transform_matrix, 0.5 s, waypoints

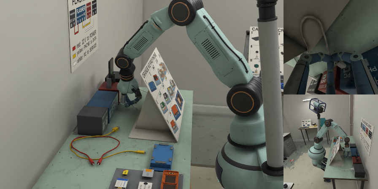R 430 -271 828, -3 -31 -95, 99 13 -8, 0, tips 0 -7 133, 9 3 133, -5 3 133. Base. Camera 179 1260 1472, 12 -93 -36, -99 -14 2
matrix: -0.146 0.989 -0.032 0.430 0.940 0.129 -0.315 -0.271 -0.307 -0.076 -0.949 0.828; gripper: 0.000; thumb: 0.000 -0.007 0.133; index: 0.009 0.003 0.133; middle: -0.005 0.003 0.133
base: 0.000 0.000 0.000

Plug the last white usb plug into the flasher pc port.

matrix: -0.146 0.989 -0.031 0.438 0.940 0.129 -0.315 -0.274 -0.307 -0.075 -0.949 0.827; thumb: 0.000 0.001 0.127; index: -0.004 -0.002 0.124; middle: 0.004 -0.002 0.125
